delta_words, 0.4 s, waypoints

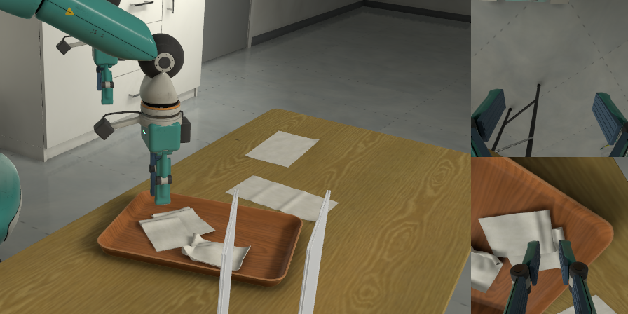R -91 487 998, 2 100 1, -33 0 94, 22. L -271 480 1462, 0 100 0, -28 0 96, 96. Camera 1280, 3 38 92, 100 -7 0

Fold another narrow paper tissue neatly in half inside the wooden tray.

R left 1 away 2 ccw 5 tipleft 1 L right 0
